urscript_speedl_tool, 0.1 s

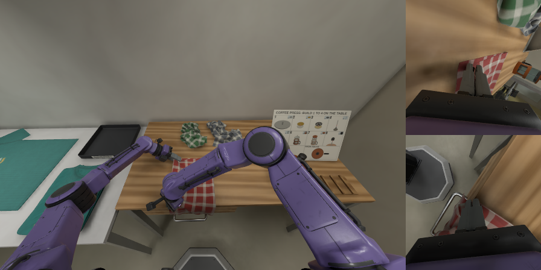R -153 675 213, -24 97 -1, -71 -17 69, 2. L -147 672 465, 73 69 4, 69 -73 3, 6. Base. Head 0 45. Camera 1544, 0 71 71, 100 0 0

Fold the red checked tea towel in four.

speedl(in_tool([-0.010, 0.004, 0.004, 0.00, 0.00, 0.00]), a=5) # right
rq_move(252) # right
speedl(in_tool([0.013, -0.002, -0.003, 0.00, 0.00, 0.00]), a=5) # left
rq_move(255) # left
set_base([0.000, 0.000, 0.00])
set_head([0.00, 0.00])
